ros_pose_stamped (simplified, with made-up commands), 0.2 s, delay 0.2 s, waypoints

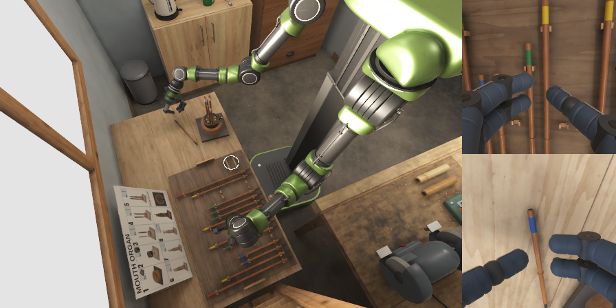R 639 -351 837, 9 14 -99, -91 -38 -14, 17, tips 0 -18 129, 12 17 130, -12 17 130. L 527 378 878, 18 18 -97, -1 -98 -18, 13, tips 0 16 146, 12 -14 146, -12 -15 146. Base. Camera 559 502 1911, -12 -43 -90, -96 28 0
right_pose: {position: {x: 0.6391, y: -0.3514, z: 0.8367}, orientation: {x: -0.831, y: 0.549, z: 0.004, w: 0.084}}
right_gripper: {position: 0.0171}
right_thumb: {thumb_x: 0.0000, thumb_y: -0.0176, thumb_z: 0.1291}
right_index: {index_x: 0.0115, index_y: 0.0166, index_z: 0.1303}
right_middle: {middle_x: -0.0115, middle_y: 0.0166, middle_z: 0.1303}
left_pose: {position: {x: 0.5271, y: 0.3775, z: 0.8778}, orientation: {x: -0.992, y: 0.011, z: -0.090, w: 0.090}}
left_gripper: {position: 0.0128}
left_thumb: {thumb_x: 0.0000, thumb_y: 0.0156, thumb_z: 0.1457}
left_index: {index_x: 0.0115, index_y: -0.0140, index_z: 0.1464}
left_middle: {middle_x: -0.0115, middle_y: -0.0145, middle_z: 0.1464}
base: {forward: 0.0000, left: 0.0000, turn_left: 0.000}

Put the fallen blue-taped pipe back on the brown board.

right_pose: {position: {x: 0.6517, y: -0.3466, z: 0.8227}, orientation: {x: -0.836, y: 0.546, z: -0.013, w: 0.055}}
right_gripper: {position: 0.0174}
right_thumb: {thumb_x: 0.0000, thumb_y: -0.0179, thumb_z: 0.1293}
right_index: {index_x: 0.0115, index_y: 0.0170, index_z: 0.1302}
right_middle: {middle_x: -0.0115, middle_y: 0.0170, middle_z: 0.1302}
left_pose: {position: {x: 0.5005, y: 0.4336, z: 0.8480}, orientation: {x: -0.995, y: -0.036, z: -0.027, w: 0.088}}
left_gripper: {position: 0.0132}
left_thumb: {thumb_x: 0.0000, thumb_y: 0.0161, thumb_z: 0.1450}
left_index: {index_x: 0.0115, index_y: -0.0144, index_z: 0.1466}
left_middle: {middle_x: -0.0115, middle_y: -0.0150, middle_z: 0.1466}
base: {forward: -0.0001, left: 0.0000, turn_left: 0.000}
